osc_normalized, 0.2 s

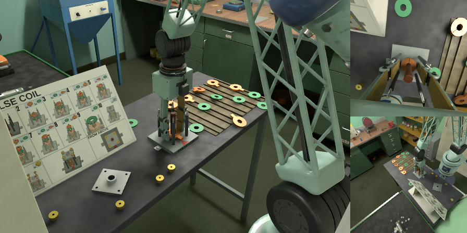R 535 -244 40, 0 0 -100, -19 -98 0, 68. Base. Camera 57 509 693, 44 -71 -55, -85 -53 0

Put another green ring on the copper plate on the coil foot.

[0.000, 0.000, 0.049, 0.000, 0.000, 0.000, 0.15, 0.000, 0.000, 0.000]
